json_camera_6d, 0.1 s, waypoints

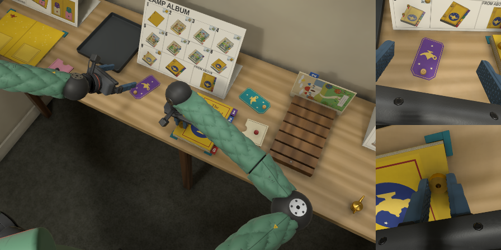R -24 -5 1305, 3 46 89, -89 -40 24, 22. L -242 -180 1245, 57 -27 77, 74 59 -33, 110. Base. Camera 1193, -3 -46 -89
{"right": {"position": [-0.024, -0.005, 1.305], "rotation": [-0.461, 0.793, -0.399, -0.887, -0.396, 0.238], "gripper": 0.022}, "left": {"position": [-0.242, -0.180, 1.245], "rotation": [0.365, -0.759, -0.539, 0.735, 0.590, -0.333], "gripper": 0.110}, "base": [0.000, 0.000, 0.000]}

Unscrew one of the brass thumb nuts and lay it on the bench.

{"right": {"position": [-0.024, -0.005, 1.306], "rotation": [0.209, 0.863, -0.460, -0.977, 0.199, -0.070], "gripper": 0.001}, "left": {"position": [-0.241, -0.179, 1.245], "rotation": [0.365, -0.759, -0.539, 0.735, 0.590, -0.333], "gripper": 0.110}, "base": [0.000, 0.000, 0.001]}
